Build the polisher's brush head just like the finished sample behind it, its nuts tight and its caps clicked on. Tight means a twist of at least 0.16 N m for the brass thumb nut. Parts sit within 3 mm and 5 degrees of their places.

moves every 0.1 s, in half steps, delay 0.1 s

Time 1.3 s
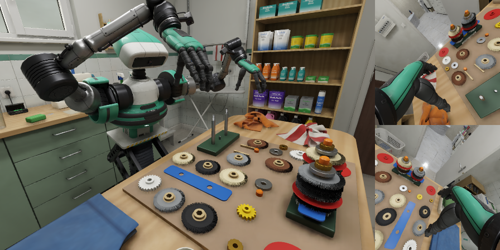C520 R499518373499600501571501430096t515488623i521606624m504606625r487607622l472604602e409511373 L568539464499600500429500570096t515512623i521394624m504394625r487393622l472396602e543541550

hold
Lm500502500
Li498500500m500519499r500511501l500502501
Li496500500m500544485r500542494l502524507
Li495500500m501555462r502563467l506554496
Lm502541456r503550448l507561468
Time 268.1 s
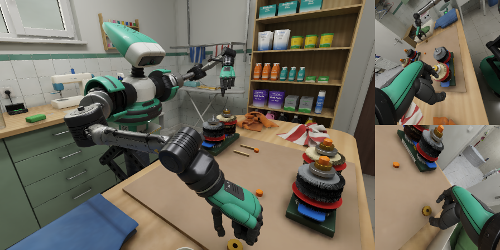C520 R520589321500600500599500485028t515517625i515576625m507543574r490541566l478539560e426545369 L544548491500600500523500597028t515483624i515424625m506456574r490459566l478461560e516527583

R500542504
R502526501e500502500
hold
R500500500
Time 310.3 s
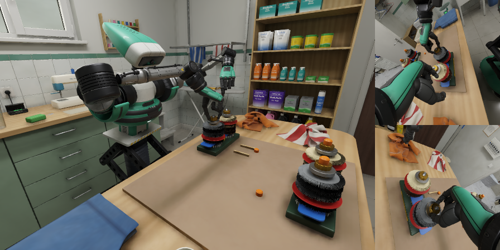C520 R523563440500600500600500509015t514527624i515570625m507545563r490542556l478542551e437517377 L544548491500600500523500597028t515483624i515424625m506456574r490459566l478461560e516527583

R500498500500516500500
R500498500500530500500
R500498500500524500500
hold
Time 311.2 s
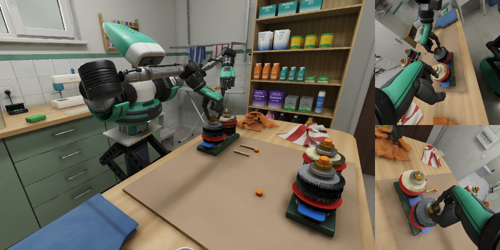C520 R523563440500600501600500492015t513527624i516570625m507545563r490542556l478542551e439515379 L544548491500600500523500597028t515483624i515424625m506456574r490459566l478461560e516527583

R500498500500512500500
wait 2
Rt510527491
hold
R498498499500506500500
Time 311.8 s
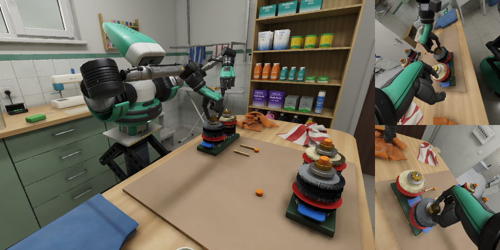C520 R523563440500600501599500487015t513527624i516570625m507545563r490542556l478542551e439514380 L544548491500600500523500597028t515483624i515424625m506456574r490459566l478461560e516527583

R498498499501512498500
R500498500498514499500t511527490
hold
hold
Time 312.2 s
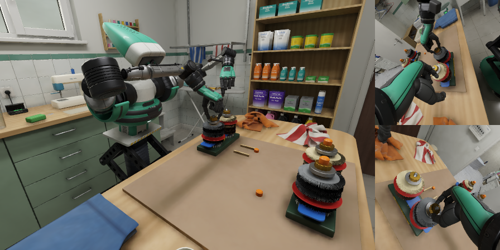C520 R523563440500600500598500481015t513527624i517570625m507545563r490542556l478542551e440513381 L544548491500600500523500597028t515483624i515424625m506456574r490459566l478461560e516527583

hold
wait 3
Rt512527490
hold
hold
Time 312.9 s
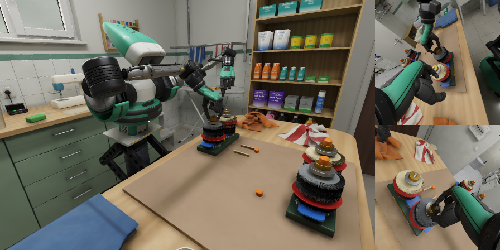C520 R523563440500600500598500481015t514527624i517570625m507545563r490542556l478542551e440513381 L544548491500600500523500597028t515483624i515424625m506456574r490459566l478461560e516527583

R500496500t506514497i500487497
R500496500500500500500t499500500i500499500
Rt499499500i500501500
Rt500499500i500502500
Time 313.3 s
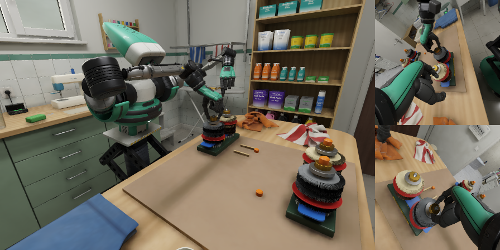C520 R523562440500600500598500481018t513525624i516571626m507545563r490542556l478542551e440513381 L544548491500600500523500597028t515483624i515424625m506456574r490459566l478461560e516527583

R500498500500502500500t500499500i500502500
Rt501498500i501502500
Rt502491500i500506500m500499504r500500503l500499503
Rt502492500i499504500m500499506r500499504
Rt501495500i498502500m500500506r500497504l501498506
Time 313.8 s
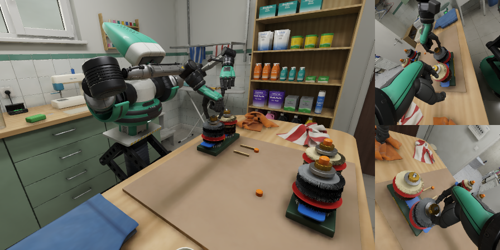C520 R523562440500600500598500480026t514519625i517576626m507544565r490542558l478541553e440513381 L544548491500600500523500597028t515483624i515424625m506456574r490459566l478461560e516527583

R497500501m500500506r500499505l500499503
R497494501t500507500i499495500m500499506r500499506l501499505e496494500
R498482499t501507500i500494500e494486503
R504472484t500502500i500498500
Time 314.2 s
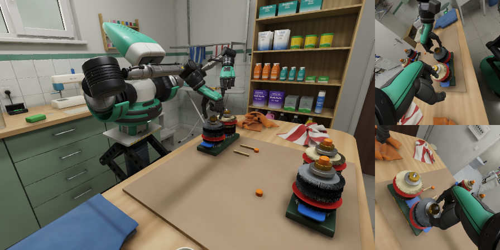C520 R523561440500600500598500480024t515520625i515574626m507543573r490540564l479539558e440512381 L544548491500600500523500597028t515483624i515424625m506456574r490459566l478461560e516528583

R514466458t501508498i501491498m499500500r499500500l500500499
R521472429t500501500i500498500m500501501r500500501l500500501
R528486408l500500501
R532498397500498500500l500500501
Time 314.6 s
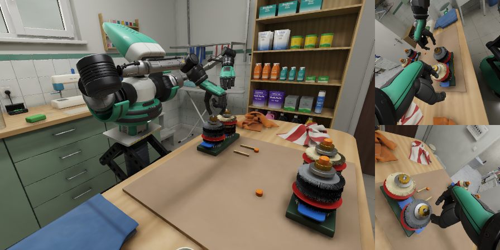C520 R525556432500600500598500480015t515526624i516568625m506543574r490540566l479539559e437512379 L544547491500600500523500597028t515483624i515424625m506456574r490459566l478461560e516528583

R531502394
R530508396500498500500e479520484
R532518397e488518489
R530528400
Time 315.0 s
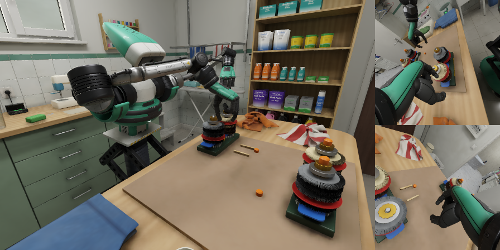C520 R533557407500600501598501482019t515523625i515570626m507544575r490540567l479539560e432518375 L544547491500600500523500597028t515483624i515424625m506456574r490459566l478461560e516527583

R529540402
R529550406499498497500
R529558411
R527562414500498500500
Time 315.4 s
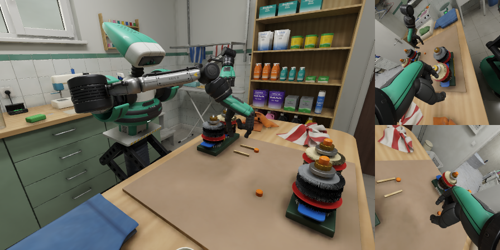C520 R540566387500600501599500483019t515523625i515570626m507544575r490540567l479539560e433525373 L544548491500600500523500597028t515483624i515424625m506456574r490459566l478461560e516527583

R526562416
R526560420
R525556427e526522507
R519544442e521518507
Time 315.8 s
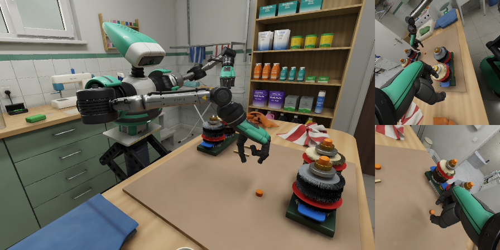C520 R545579369499600501599501484019t515523625i515570626m507544575r490540567l479539560e438532374 L544548491500600500523500597028t515483624i515424625m506456574r490459566l478461560e516527583

R512528461499498497500
R508516482
R504504493498500499500
hold
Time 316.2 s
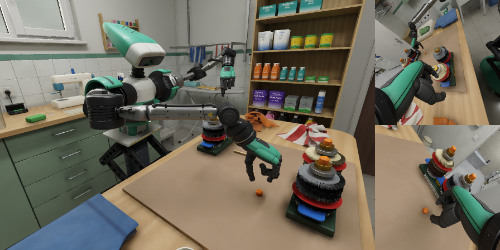C520 R548585361500600501599500485019t515523625i515570626m507544575r490540567l479539560e440535375 L544547491500600500523500597028t515483624i515424625m506456574r490459566l478461560e516528583

hold
hold
R500510504
R500524509
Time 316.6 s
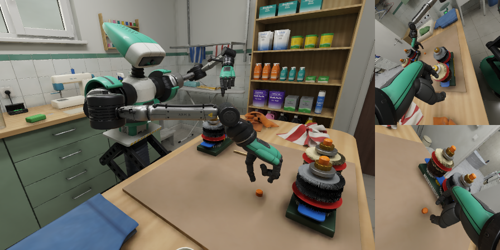C520 R548585361500600500599500484019t515523625i515570626m507544575r490540567l479539560e440535375 L544548491500600500523500597028t515483624i515424625m506456574r490459566l478461560e516528583

R502544513
R502552513
R501548510
R500534504
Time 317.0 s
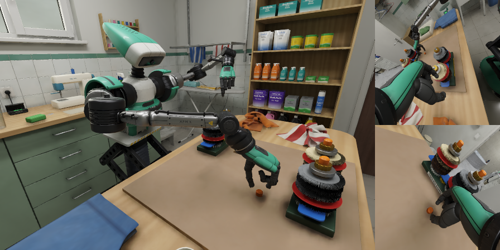C520 R548594364500600500599500484019t515523625i515570626m507544575r490540567l479539560e440539375 L544548491500600500523500597028t515483624i515424625m506456574r490459566l478461560e516528583

R499518502
hold
hold
hold
R500500500
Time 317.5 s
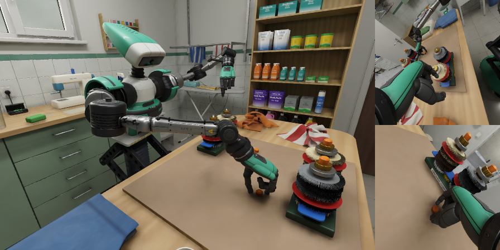C520 R548597364500600500599500484019t515523625i515570626m507544575r490540567l479539560e441540375 L544548491500600500523500597028t515483624i515424625m506456574r490459566l478461560e516528583

R500504500
R500506500
R500506500
R500504500
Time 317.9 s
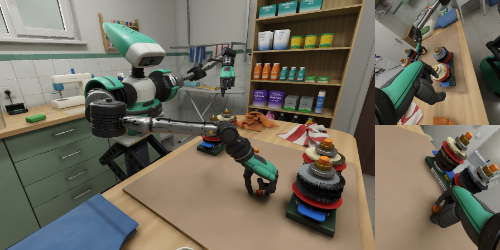C520 R548598364500600500599500484019t515523625i515570626m507544575r490540567l479539560e441540375 L544547491500600500523500597028t515483624i515424625m506456574r490459566l478461560e516528583

R500500500
hold
Ri500501500
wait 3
R499498502
R500498500500498500500t500504500i499497500
R500498500t500506500i500495500
R500498500500500500500t500506500i500494500
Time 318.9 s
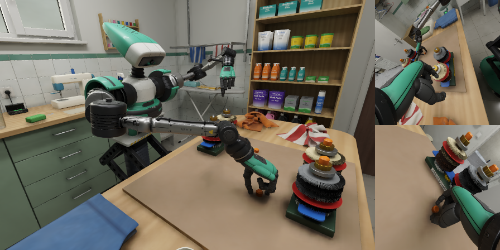C520 R548598364500600500599500485016t515525625i515569626m507544575r490540567l479539560e441540375 L544548491500600500523500597028t515483624i515424625m506456574r490459566l478461560e516528583

Rt500505500i500494500
Rt500505500i500494500
Rt500505500i501494500
Rt500502499i500497499
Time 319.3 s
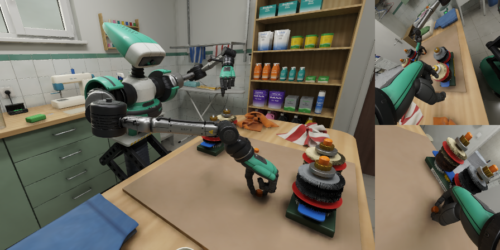C520 R548598364500600500599500485008t515531625i515563626m507544575r490540567l479539560e441540375 L544548491500600500523500597028t515483624i515424625m506456574r490459566l478461560e516528583

Rt500506498i501493498m500500498r500500498l500500499
Rt501510496i502489496m500500497r500500497l501500497
Rt501512496i502488496m500500497
Rt501512496m500500497r500500497l501501497
